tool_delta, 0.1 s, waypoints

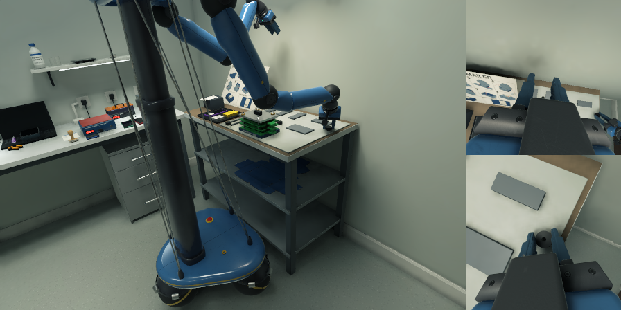R 431 484 1216, 18 85 49, 94 0 -34, 30. L 240 44 1648, 55 73 40, 58 0 -81, 33. Base. Camera 1296, -4 44 90, 100 10 0

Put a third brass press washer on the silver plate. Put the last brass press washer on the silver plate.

R512498479500500500489 L500500499500500500500 B499500500
